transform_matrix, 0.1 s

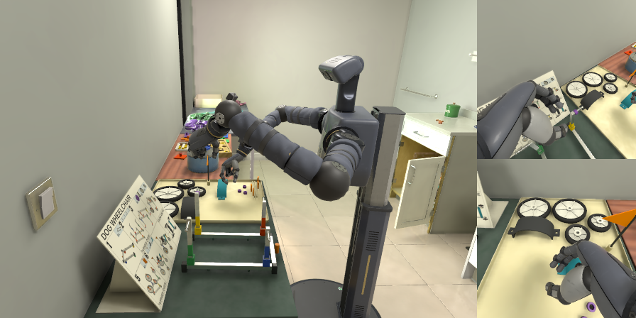R 517 -85 910, -14 55 -82, 98 -6 -21, 26, tips 15 26 124, 24 67 125, 6 68 126, -10 40 66, -21 39 60. L 511 330 1187, -5 -50 -87, -100 9 0, 28, tips 15 -25 125, 24 -69 126, 6 -68 125, -10 -40 66, -21 -39 59. Base. Camera 253 1254 1523, 16 -93 -35, -99 -17 1
right matrix: 0.163 0.976 -0.145 0.517 0.835 -0.058 0.547 -0.085 0.525 -0.210 -0.825 0.910; gripper: 0.026; thumb: 0.015 0.026 0.124; index: 0.024 0.067 0.125; middle: 0.006 0.068 0.126; ring: -0.010 0.040 0.066; little: -0.021 0.039 0.060
left matrix: -0.078 -0.996 -0.048 0.511 -0.863 0.092 -0.497 0.330 0.499 0.003 -0.866 1.187; gripper: 0.028; thumb: 0.015 -0.025 0.125; index: 0.024 -0.069 0.126; middle: 0.006 -0.068 0.125; ring: -0.010 -0.040 0.066; little: -0.021 -0.039 0.059
base: 0.000 0.000 0.000

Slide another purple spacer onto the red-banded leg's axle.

right matrix: 0.119 0.986 -0.117 0.505 0.908 -0.060 0.415 -0.124 0.402 -0.156 -0.902 0.897; thumb: 0.015 0.027 0.124; ring: -0.010 0.040 0.065
left matrix: -0.078 -0.996 -0.048 0.511 -0.863 0.092 -0.497 0.330 0.499 0.003 -0.867 1.187; ring: -0.010 -0.041 0.066
